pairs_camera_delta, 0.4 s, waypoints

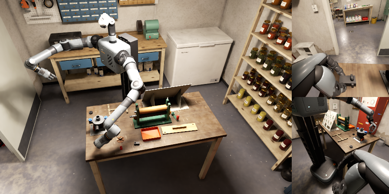R -858 -189 1778, 21 28 94, 81 49 -33, 19, tips 17 22 123, 26 71 125, 6 44 75, -13 40 66. L -351 349 1441, -23 42 88, 77 -47 43, 4, tips 15 -31 123, 25 -59 125, 6 -45 64, -13 -42 57. Base. Camera 1288, 1 -75 -66

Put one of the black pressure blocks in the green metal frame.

R: position x=+0 y=+0 z=+0 grip=+1 thumb thumb_x=+0 thumb_y=+0 thumb_z=+0 index index_x=+0 index_y=+0 index_z=+0 middle middle_x=+0 middle_y=+0 middle_z=+0 ring ring_x=+0 ring_y=+0 ring_z=+0 | L: position x=+0 y=-59 z=-53 grip=-4 thumb thumb_x=+6 thumb_y=-22 thumb_z=-7 index index_x=-2 index_y=+22 index_z=-10 middle middle_x=+0 middle_y=+0 middle_z=+0 ring ring_x=+0 ring_y=+0 ring_z=+0 | base forward=+0 left=+0 turn_left=+0.0
